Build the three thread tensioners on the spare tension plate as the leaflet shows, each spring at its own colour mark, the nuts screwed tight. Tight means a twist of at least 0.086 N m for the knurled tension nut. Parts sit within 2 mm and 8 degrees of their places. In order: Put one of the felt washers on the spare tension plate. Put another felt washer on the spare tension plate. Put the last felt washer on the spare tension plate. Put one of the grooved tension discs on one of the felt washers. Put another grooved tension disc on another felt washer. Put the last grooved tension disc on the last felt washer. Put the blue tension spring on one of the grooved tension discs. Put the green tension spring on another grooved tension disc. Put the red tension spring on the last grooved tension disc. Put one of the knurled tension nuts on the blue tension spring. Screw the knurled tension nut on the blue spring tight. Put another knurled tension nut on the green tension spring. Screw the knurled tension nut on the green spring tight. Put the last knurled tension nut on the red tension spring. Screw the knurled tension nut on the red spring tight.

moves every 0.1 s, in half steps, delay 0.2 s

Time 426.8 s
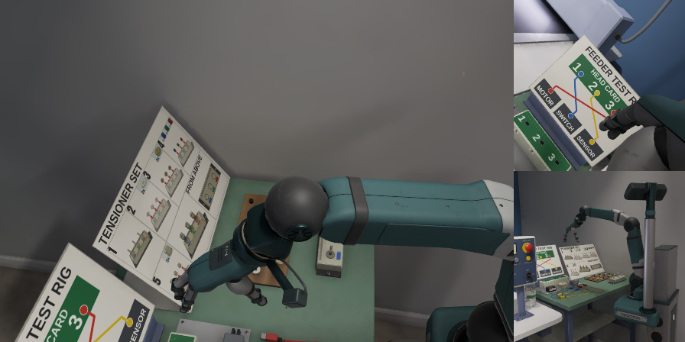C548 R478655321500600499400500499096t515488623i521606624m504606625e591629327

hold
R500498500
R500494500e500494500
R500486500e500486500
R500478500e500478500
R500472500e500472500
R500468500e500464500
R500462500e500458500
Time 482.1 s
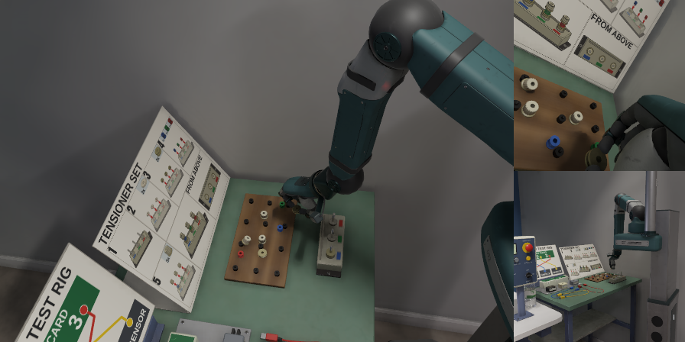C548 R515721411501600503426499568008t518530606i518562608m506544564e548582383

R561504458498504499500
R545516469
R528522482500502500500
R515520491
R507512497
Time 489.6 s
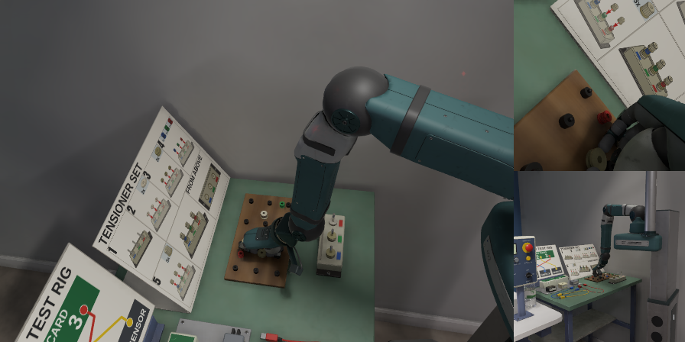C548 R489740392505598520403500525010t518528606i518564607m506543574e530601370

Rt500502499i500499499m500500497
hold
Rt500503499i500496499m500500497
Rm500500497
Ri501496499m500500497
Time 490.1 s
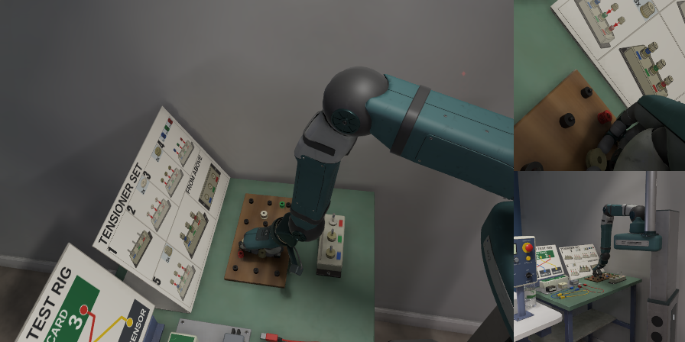C548 R489740392505598520403500525008t518529606i518563607m506543572e530601370

Rm500500497
Rm500500497
R500494500
R500486500m500501498
R503476502
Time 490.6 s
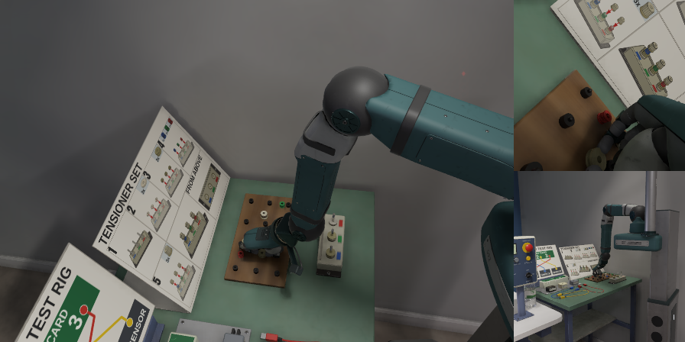C548 R489740392505598520403500525008t518530606i518563608m506544567e530601370

R507466504500502500500
R521456508500504500500
R537450513500506500500
R556446520500510500500
R570448527500514500500
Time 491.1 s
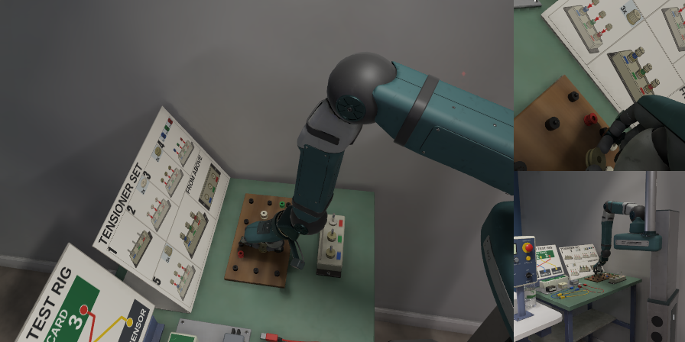C548 R491733393505598520404500527008t518530606i518563608m506545565e532594370

R582454532500518500500
R588464536500520500500
R593472536500520500500
R594480537499522497500
R593490536499522497500
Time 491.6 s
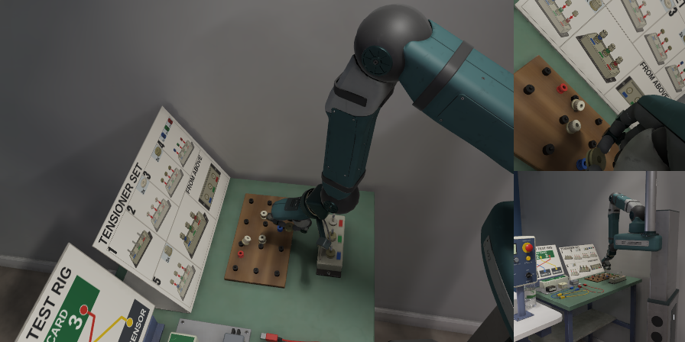C548 R509721400507598519408499539008t518530606i518563608m506545565e542581376

R587500535501520498500
R571508530500518500500
R555516522500514500500
R537520513500508500500
R519518507501504498500
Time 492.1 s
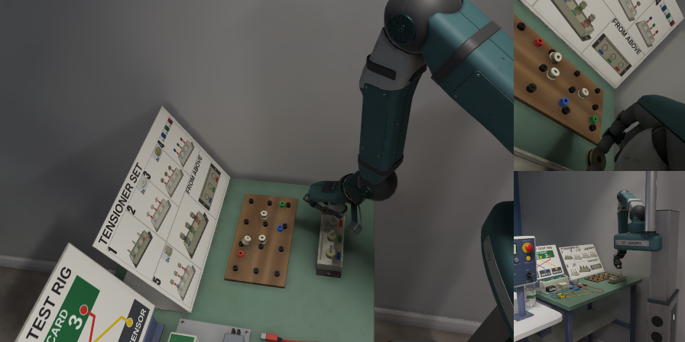C548 R531718408511598517417500555008t518530606i518563608m506545565e552578385

R507510504
hold
hold
hold
R500504500
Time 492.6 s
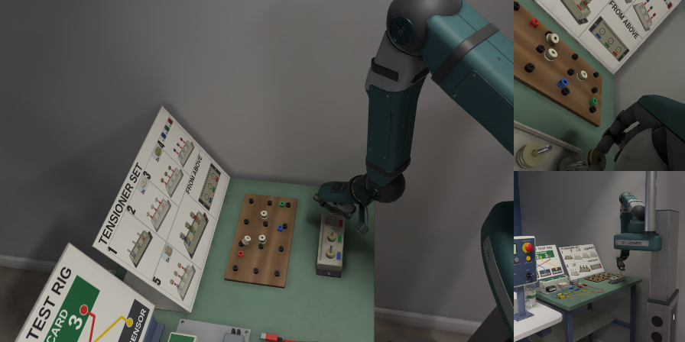C548 R536722410512598516419500559008t518530606i518563608m506545565e554581389

R501508498
R501508498
R500508500
R500510500
R500514500
R500520500
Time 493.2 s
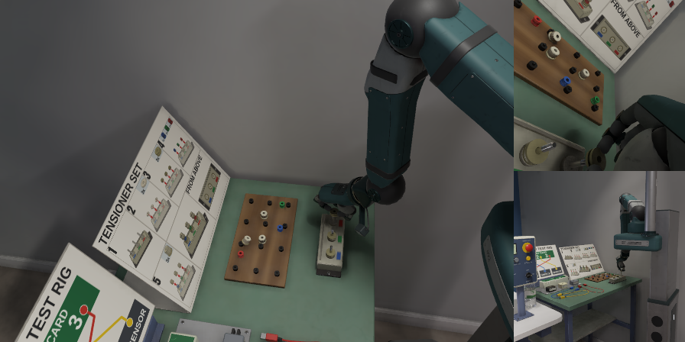C548 R536724410512598516419500558008t518530606i518563608m506545565e554583389

R500524500
R500520500
R500510500
R500504500
hold
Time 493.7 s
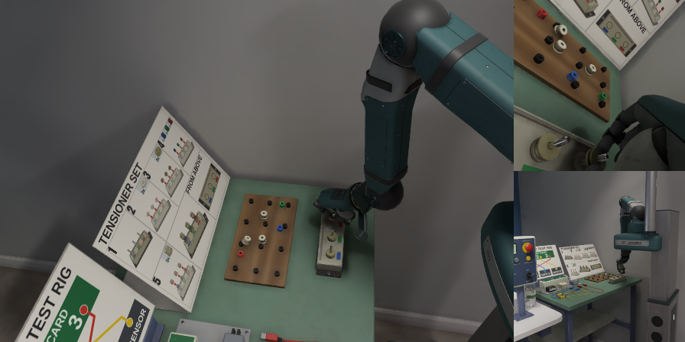C548 R536728410512598517419500559008t518530606i518563608m506545565e553588391

hold
hold
Rt500501500i500497499
Rt501500500i500499500
Rt500498500i500502500
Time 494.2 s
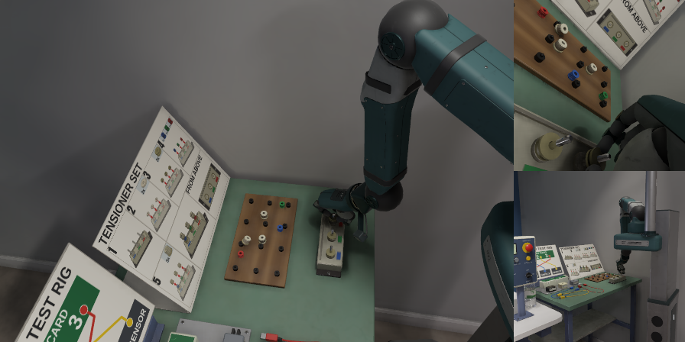C548 R536729410512598517419500559008t518530606i518563608m506545565e552589391

Rt499495501i500504500
Rt499495500i500505499
Rm500500501
Ri499503500m500499505
Rm500499507
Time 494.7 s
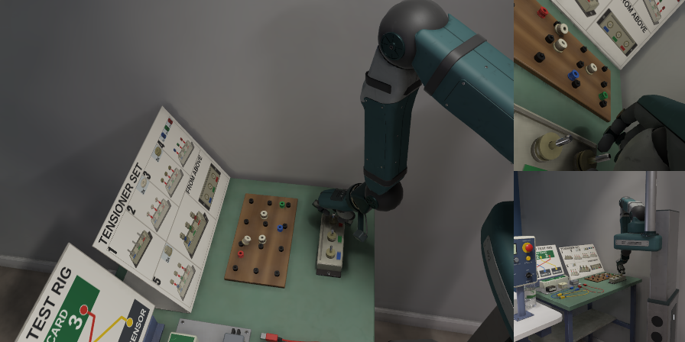C548 R536729410512598517419500559014t518526607i518566608m506545565e552589391

Rt499500500
Rm500500504
R501492498
R501482498
R494470499499502502500m500500501
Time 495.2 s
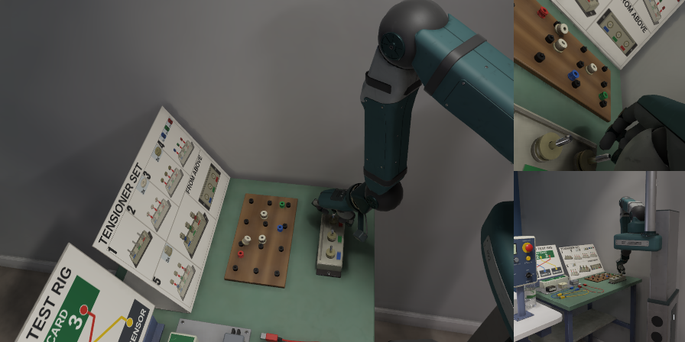C548 R536729410512598517419500559016t517525606i517569608m506543572e552589391

R485460498496506507500
R477456495494510510500
R470456495493512512500
R470468495491512511500
R473482498492510509500
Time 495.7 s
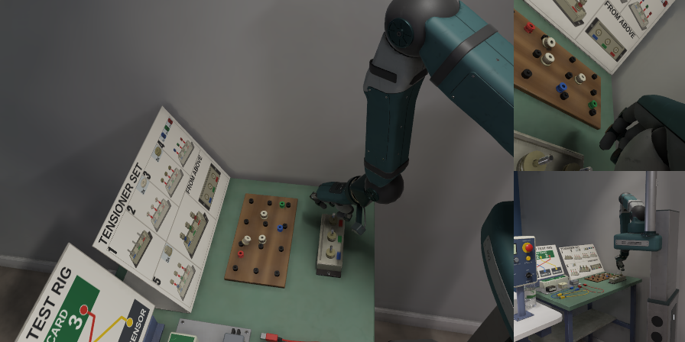C548 R533720409508599513422498563016t517525606i517569608m506543574e553579386

R482494498496506507500
R491498499
hold
hold
hold
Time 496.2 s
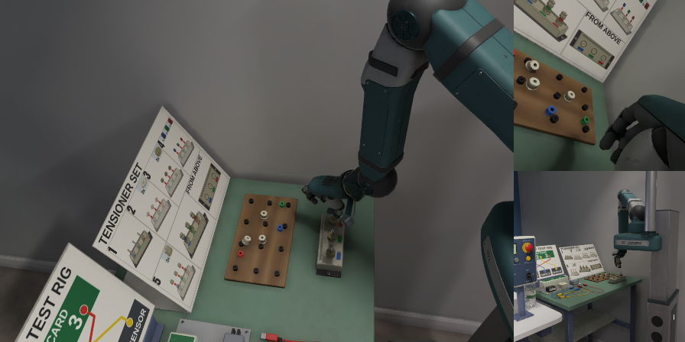C548 R528716408503600508426496567016t517525606i517569608m506543574e553577385

Rt501498504i499503506
Rt501488514i498514515
Rt501476517i498527515
Rt499471512i500530508
Rt500476503
Rt498487499
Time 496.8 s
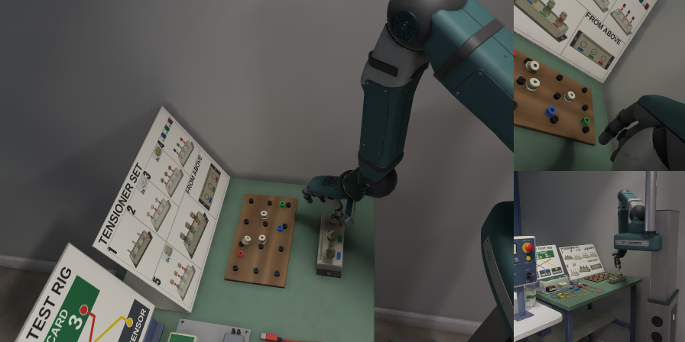C548 R528716408503600508426496567046t518507623i514592624m506543574e552577385

Rt498494498
Ri500502499
R498498499499502502500t499506501i499493501
R494486499496504502500t500514502i500487501
R485476498495506504500t500514502
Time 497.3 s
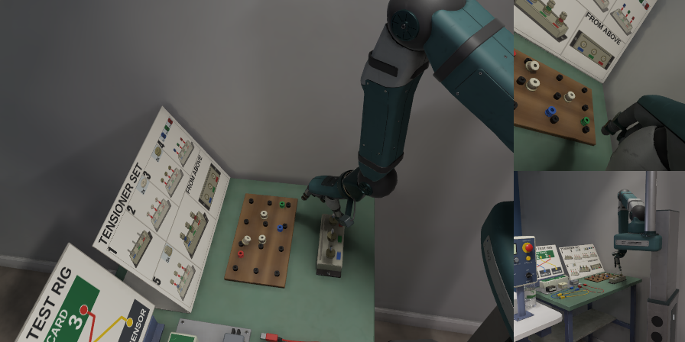C548 R528716408503600508426496567070t515488623i515602625m506543574e552577385

R476478497492510509500i500495499
R467488496490514513500i500493499
R459500494488518516500t500503498i500490499
R455508493487518518500t500506499i500490500
R455516493487520518500t500509499i500488500
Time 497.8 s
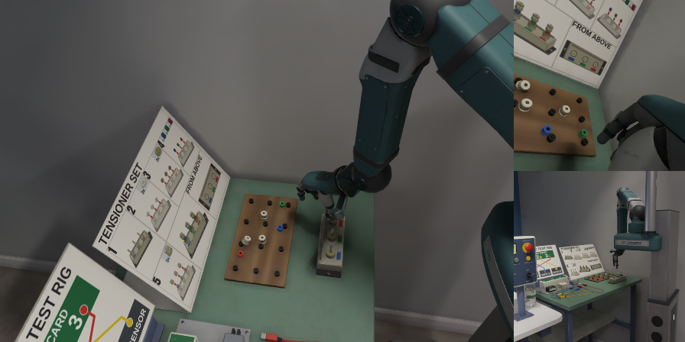C548 R521713407494600500434496575044t515504625i515583625m506543574e551574381

R455524493485520517500t500510500i500488500
R458530493485518517500t500511500i500489500
R459532494486518515500t500510500i500495500
R464534494489516514500t500510500i500497500
R470532495491512511500t500499500i500497500
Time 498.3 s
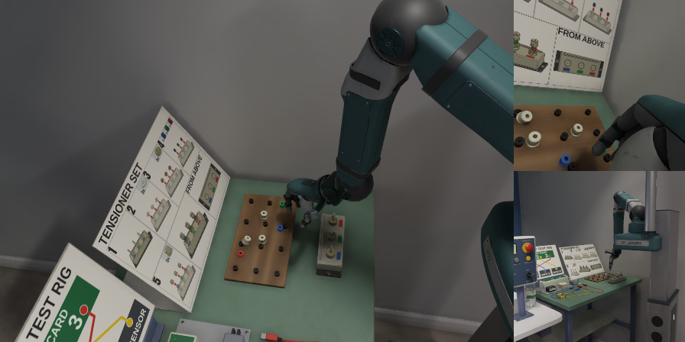C548 R510718405480598491447497585023t515517625i515568626m506543574e546580381

R479528496493508507500t500502499i500493498m500500498
R486524496494506506500t500501500i500498500m500501500
R494514499t500507499i500497499m500500499
Rt500507499i500497499m500500497
Rt499500500i500502500m500500501
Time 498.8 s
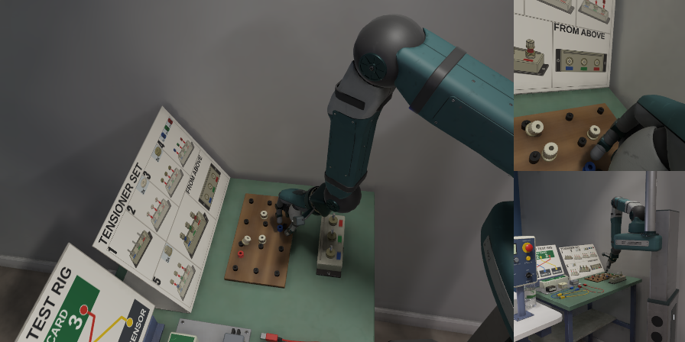C548 R503725403472595486455500589015t515523624i515564625m506544573e542588380

Rt500502500i500499500m500500501
R499500502t500498501i500504501m500500502
R496506514500502500500t500503500i500499500
R493512526500504500500t500500501i499503501m500500501
R494522529
R495532523500502500500
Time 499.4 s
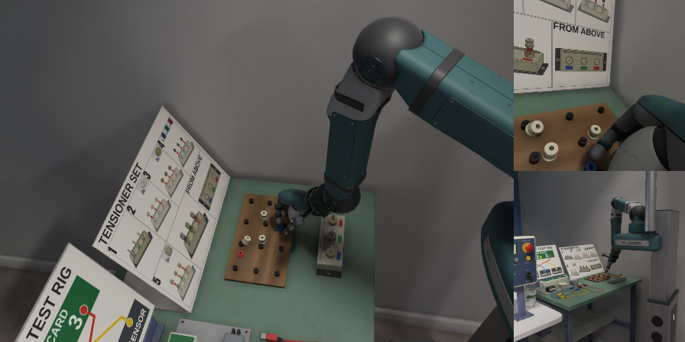C548 R503726405472595486456500590012t515527624i516564625m506544574e542590381

R499534513i500501500
R501532506
R501522503
R502514501
R502506501
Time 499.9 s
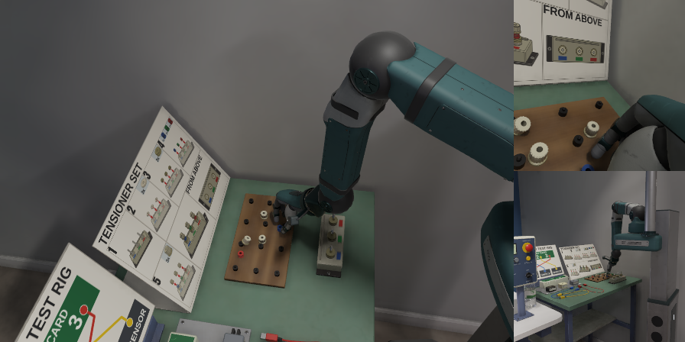C548 R502733409472595486457500590013t515527625i515566626m506544574e541597384

hold
R500500500
Rt500507500i500494500
R500502500
Rt500507500i501494500
Rt500507499i501494500
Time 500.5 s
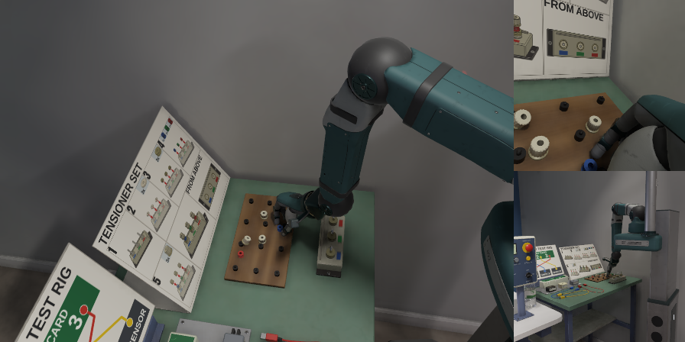C548 R502735409471595486457500591011t515528625i515565626m506544574e541599384

Rt500503499i501497500
Rt500506498i501495498m500500499
Rt500509497i501491497m500500497
Ri501492497
Rt500505498i500495498m500500497
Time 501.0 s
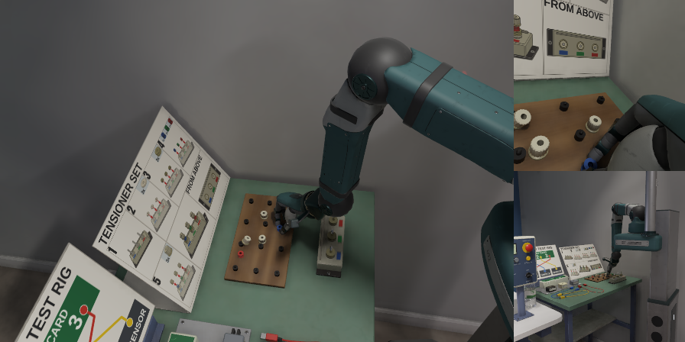C548 R502735409471595486458500591003t515533625i516559626m506544574e541599384

Rt501505499m500500497
Rm500500497
Rm500500497
hold
R500492500
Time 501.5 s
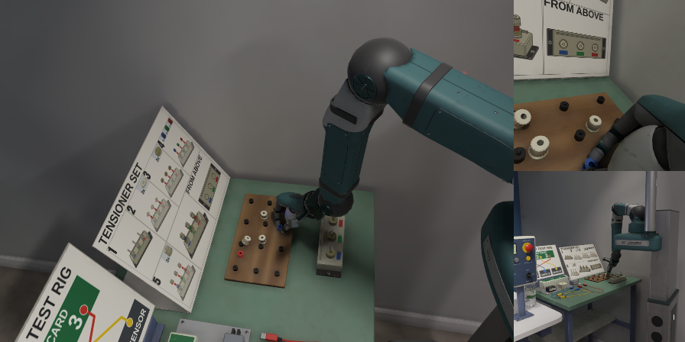C548 R502735410471595486458500591002t515534625i516559625m507544569e541599384

R503478499
R509460494
R518446486
R531438472500502500500
R546436460t501506498m500500499
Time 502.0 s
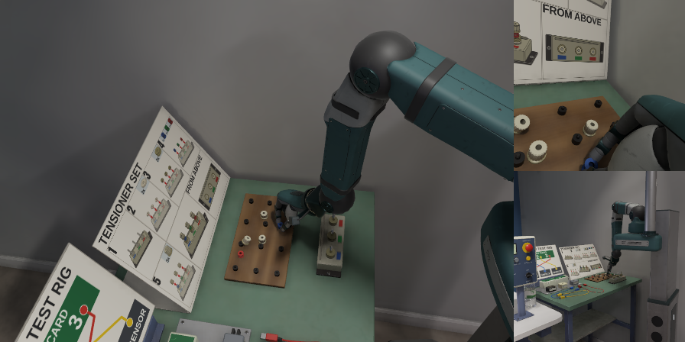C548 R503731409471595487458500591002t515534625i516559625m507544567e542595383

R559442450t501507498i501493498m500500498
R568452443t501508498i501492498m500500497
R571466438500502500500t502509497i502491497
R571482438t502510497i502490497m500501498
R563498445t502511497
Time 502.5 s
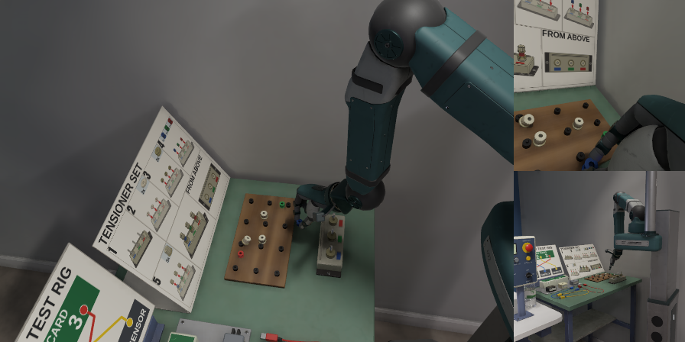C548 R516716399471595487458500591002t515534624i516559625m507544566e547579380

R551510456m500501499
R535518470498502499500
R519522484t501507498i500493497m500500499
R507518493t501504499i500495498m500499500
Rm500499502
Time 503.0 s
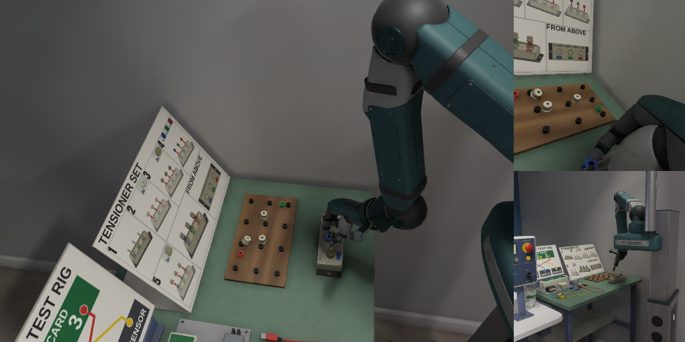C548 R531715387471595487460500592002t515535624i516559626m507545563e547580381

Rm500499503
hold
hold
R498504499
R499508497
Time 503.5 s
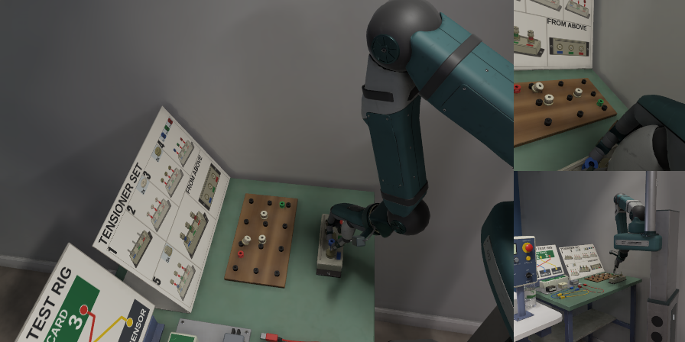C548 R531718386471595487460500592002t515534625i516559625m507544566e546583382

R499510497
R501508498
R500510500
R500512500
R500514500
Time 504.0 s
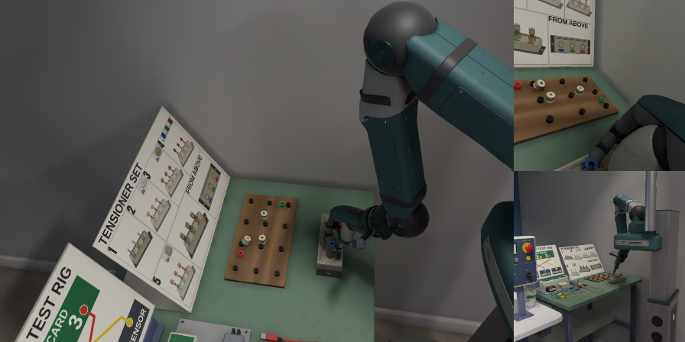C548 R531719385471595487460500592002t515534625i516559625m507544566e545585382

R500516500
R500516500
R500516500
R500514500
R500510500
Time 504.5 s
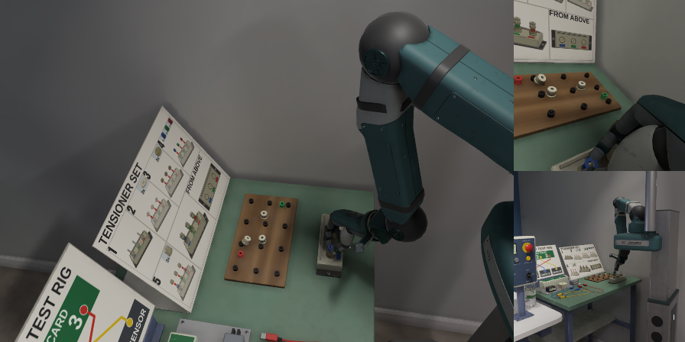C548 R531723385471595487460500592002t515534625i516559625m507544566e544589383

hold
hold
hold
Rt501503499i500498499
Rt499500500i500499500
Rt500498500i500502500
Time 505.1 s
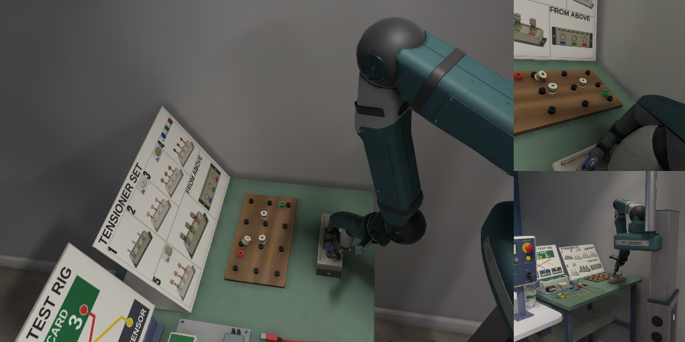C548 R531725385471595487460500592002t515534625i516559625m507544566e544592384

Rt500496500i500504500
Rt501495500i500505500
Rt500495500i499503500m500500502
Rt500497500m500499505
Rt500499500m500500505
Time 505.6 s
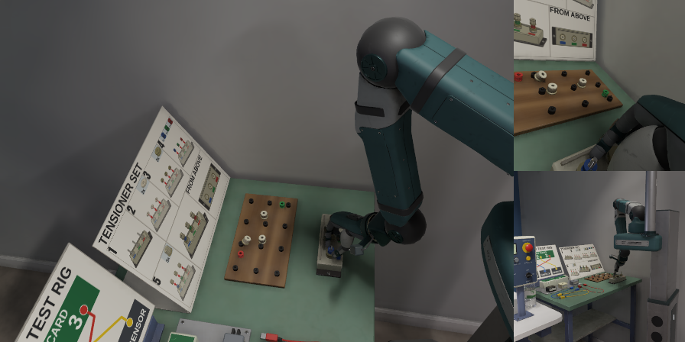C548 R531725385471595487460500592008t515530625i516564625m507544566e544591384

Rm499500505
R500498500m499500502
R500492500m500500502
R500480500m500500502
R493470507i500501500
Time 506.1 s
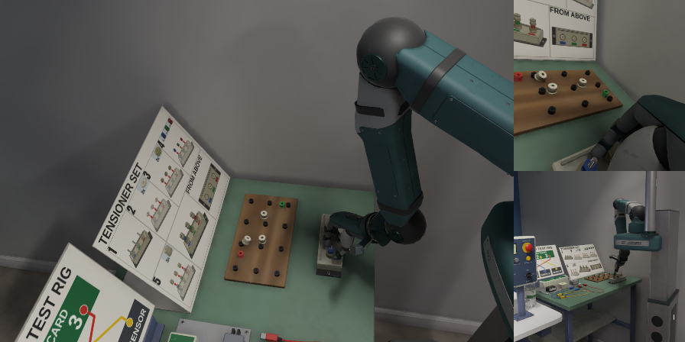C548 R531725385471595487460500592011t515528625i515565625m506543572e544591384

R482462524
R469468547500504500500i500501500
R453480568499506502500
R446494579499506502500
R443504585500506500500
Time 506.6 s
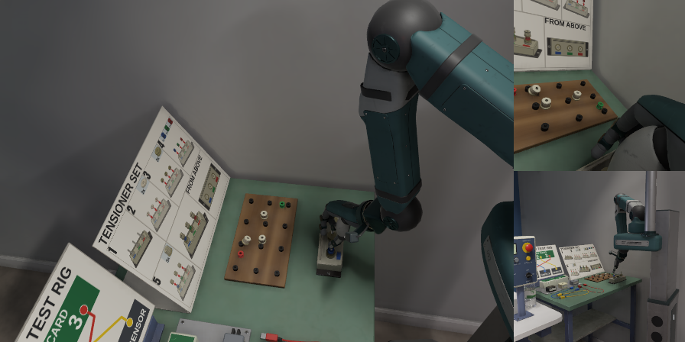C548 R528718390471595487461500592012t515528625i515566625m506543574e547582382

R443512585502504501500
R444518583502504501500
R451524575499504502500
R460526565499504502500
R469524549
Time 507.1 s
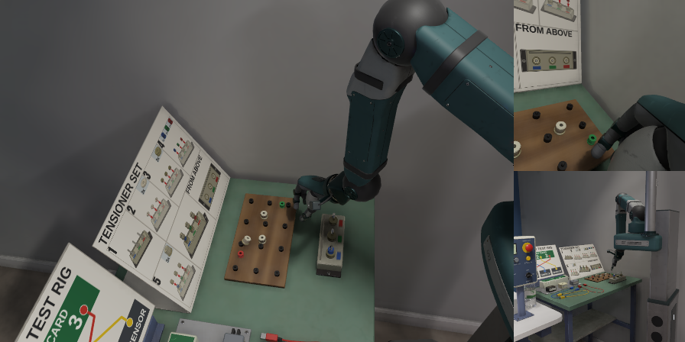C548 R513719411469594489465500594012t515528625i515566625m506543574e548583385

R482520533502502501500
R491514518
R497508508
hold
hold
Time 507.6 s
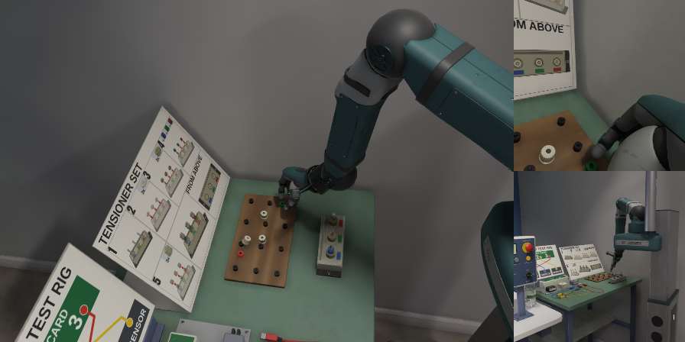C548 R505725422468594489467500595012t515528625i515566625m506543574e548591388

hold
R499504513500502500500
R498512527500504500500
R495524530
R497532524500502500500
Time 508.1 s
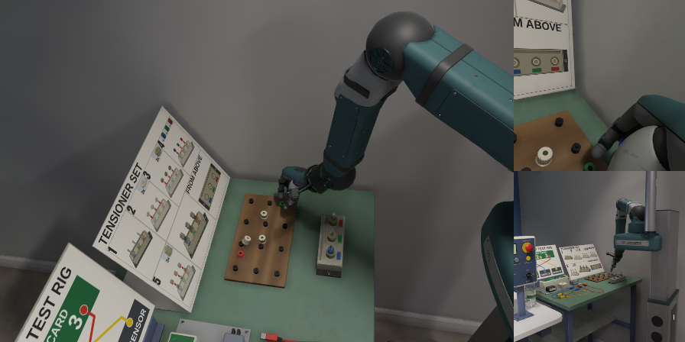C548 R505726424468594489468500595012t515528625i515566625m506543574e548592388

R499534513
R501530506
R501522503
R502514501
hold
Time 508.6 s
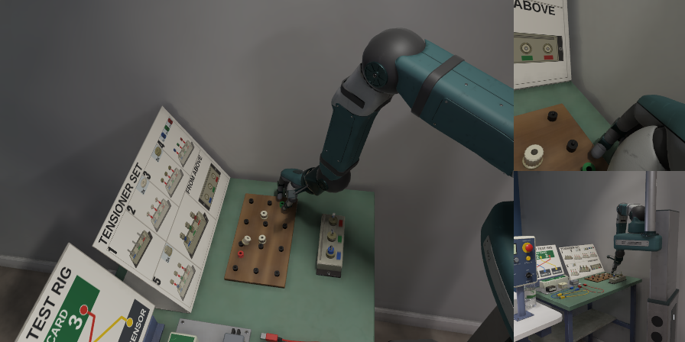C548 R504734429468594490470500595012t515528625i515566625m506543574e548600391

R500502500
Rt500506500i500495500
R500502500
Rt500506500i501495500
Rt500506500i501495500
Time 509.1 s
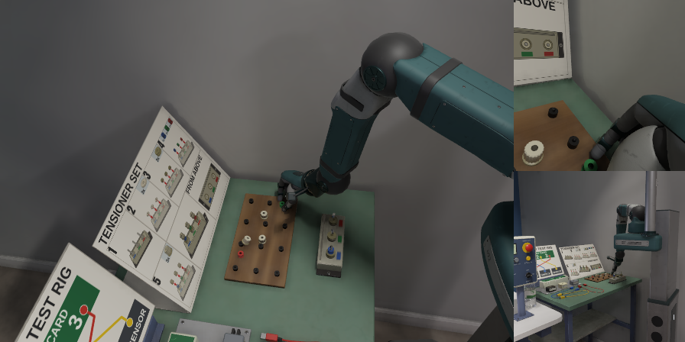C548 R504735429468594490470500595008t515530625i515564625m506543574e548602391

Rt499506499i500495500
Rt500503499i500498499
Rt500506498i501494498m500500499
Rt501509497i502491497m500500497
Rt500506498i501495498
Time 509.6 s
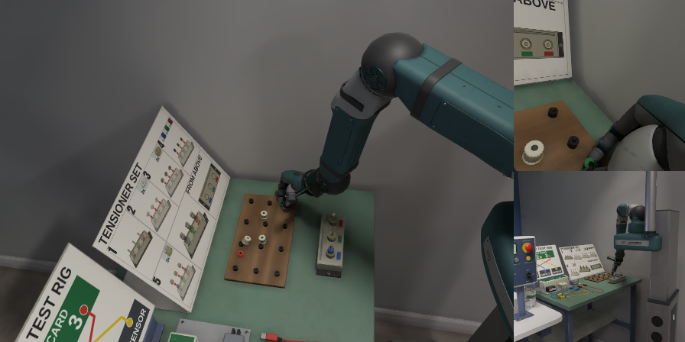C548 R504735429468594490470500595002t515535625i516560626m506543574e548602391

Rt500504499i500496499m500500497
Rm500500497
Rm500500497
Rm500500497
R501498498
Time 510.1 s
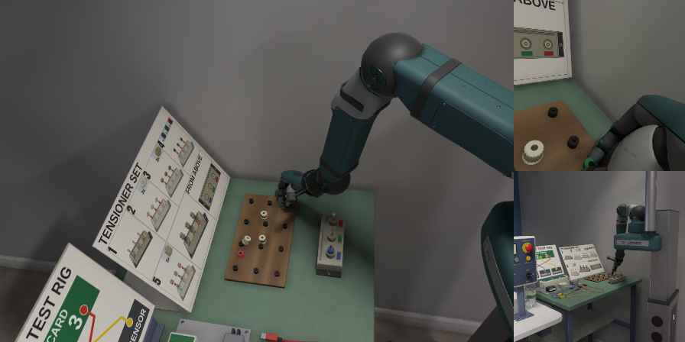C548 R504735429468594490470500595002t515535625i516560626m506544570e548602391

R504484498
R506466494
R514448485
R524438473
R539436456t500505498
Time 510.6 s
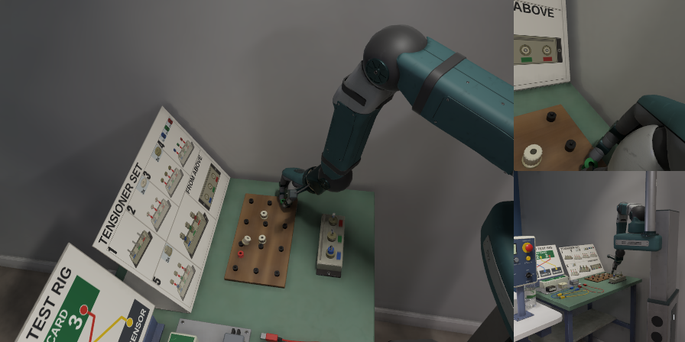C548 R505731428468594490470500595002t515535625i516560626m506544567e548598390

R553440441500502500500t500506498i501494498m500500499
R564450431t500507498i501493498m500501498
R568460425t500508497i501492497m500500497
R569476423t501509497m500500497
R565490425t501510497i502491497m500501498
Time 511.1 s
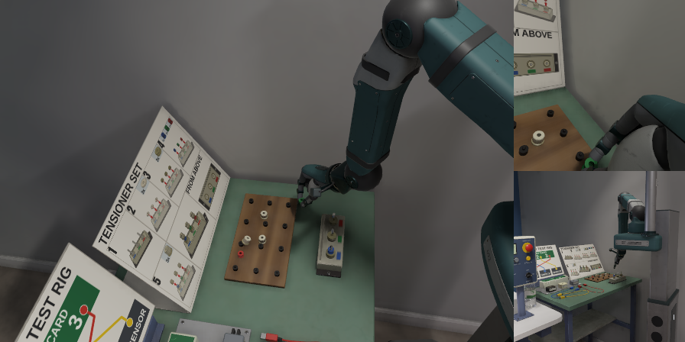C548 R518716414468594491470499596002t515535624i516559625m506544566e552581387

R555504438
R542516451498502499500m500501499
R526522469t501508498i501492498
R512522484t501505499i500495499
R503512495t501504499i500496499m500499501
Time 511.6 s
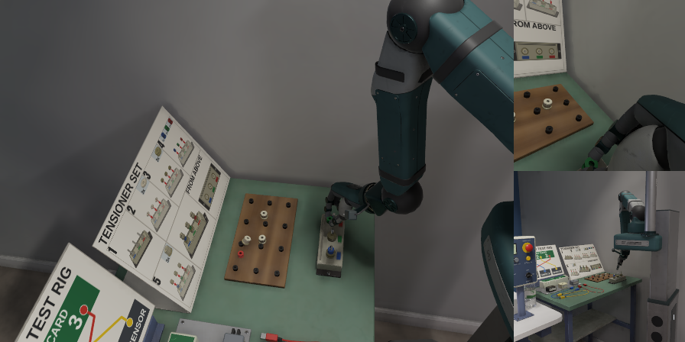C548 R533715399468594490471500596002t515535624i516559625m507545563e553579386

R501504498500500500500t500504499m500499503
hold
hold
R501504498
R500508496
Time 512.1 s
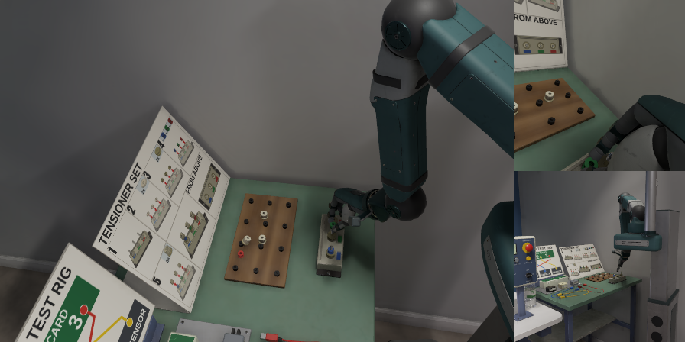C548 R534718397468594490471500596002t516535624i516560626m507544566e552582388

R500510496
R501510498
R500510500
R500512500
R500520500
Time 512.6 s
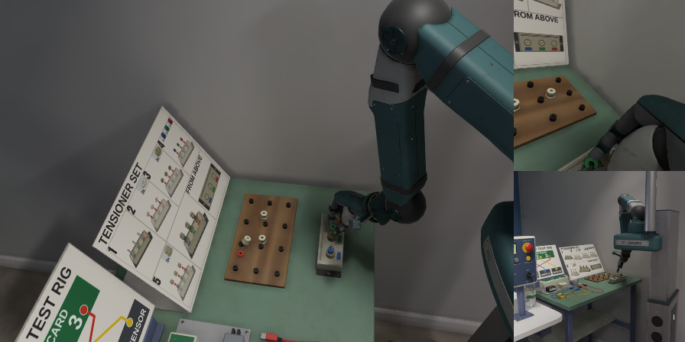C548 R534720397468594490471500596002t516535624i516560626m507544566e551584388

R500528500
R500522500
R501512498
R500504500
hold
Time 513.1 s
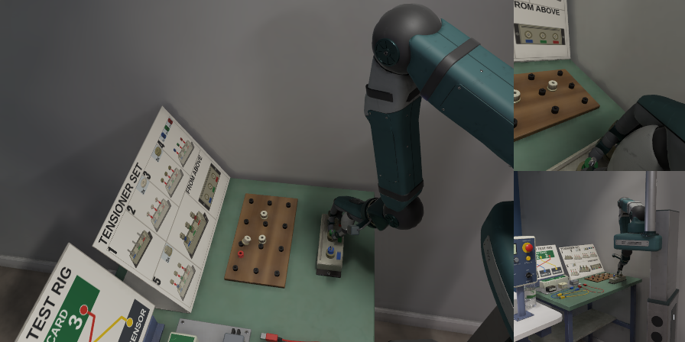C548 R534725397468594490471500596002t516535624i516560626m507544566e550590389

hold
Rt500503499i500497499m500500501
Rt500501500i500499500
Rt500499500i500501500m500500499
Rt500497500i500503500m500500499
Rt500495500i500505500
